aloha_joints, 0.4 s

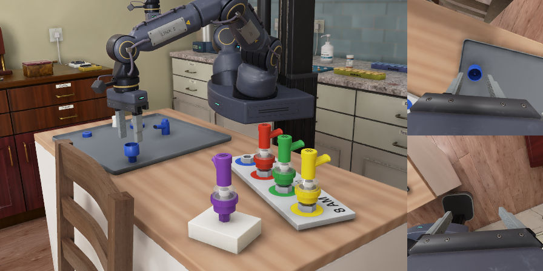R joints 11 -1 9 109 -21 72 4, 351 -294 236, 0 0 -100, 0 -100 0, 110. L joints 40 47 24 59 -38 72 20, 540 501 77, 0 0 -100, 55 -84 0, 54. Torso joints 536. Base. Camera 620 1621 421, -23 -93 -30, -97 25 -3
[0.693, 0.820, 0.413, 1.022, -0.655, 1.253, 0.341, 0.49, 0.198, -0.023, 0.158, 1.906, -0.364, 1.262, 0.074, 1.00, 0.536, 0.000, 0.000, 0.000]

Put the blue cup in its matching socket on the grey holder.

[0.699, 0.840, 0.405, 1.030, -0.659, 1.223, 0.343, 0.49, 0.198, -0.022, 0.158, 1.906, -0.364, 1.262, 0.074, 1.00, 0.535, 0.000, 0.000, 0.000]
